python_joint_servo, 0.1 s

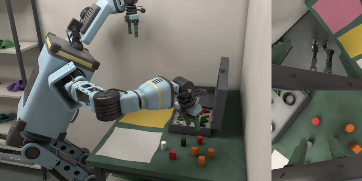R joints 147 82 -114 90 96 -74 -9, 519 -548 112, 30 9 -95, 28 -96 0, 45. L joints 169 27 -111 73 129 -106 44, 517 193 392, 0 0 -100, 0 -100 0, 110. Torso joints 344. Base. Camera -47 -1478 718, 30 88 -37, 94 -34 -5
right.servo_j([2.573, 1.425, -1.987, 1.574, 1.680, -1.285, -0.155])
right.gripper.move(0.045)
left.servo_j([2.956, 0.465, -1.929, 1.266, 2.252, -1.845, 0.761])
left.gripper.move(0.110)
torso.move(0.344)
base.move(0.000, 0.000, 0.000)

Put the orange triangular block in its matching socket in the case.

right.servo_j([2.548, 1.441, -1.970, 1.464, 1.717, -1.341, -0.346])
right.gripper.move(0.047)
